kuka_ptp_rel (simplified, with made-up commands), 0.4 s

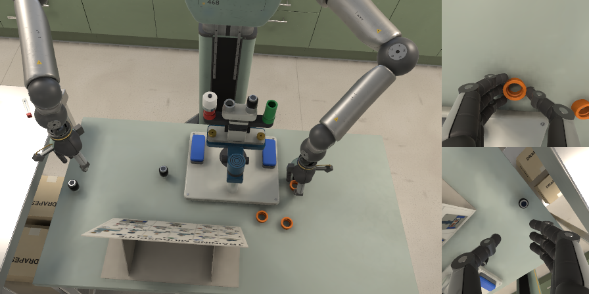R joints 104 58 -126 87 -67 9 -113, 535 -447 178, 0 0 -100, -62 -78 0, 49, tips 0 -35 145, 23 33 147, 0 33 147, -23 33 147. L joints 84 40 -125 92 -51 -6 -39, 492 266 22, 0 -1 -100, 100 -1 0, 36, tips 0 26 145, 23 -21 146, 0 -27 147, -23 -21 146. Torso joints 785. Base. Camera 1100 -31 1182, -54 2 -84, -4 100 5

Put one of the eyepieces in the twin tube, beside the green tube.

R: PTP_REL {A1 -11.46, A2 -3.10, A3 1.01, A4 -13.68, A5 7.67, A6 1.68, A7 -14.23}
R: GRIP(50.1)
L: PTP_REL {A1 0.04, A2 0.06, A3 0.00, A4 0.07, A5 0.00, A6 -0.01, A7 -0.01}
L: GRIP(21.6)
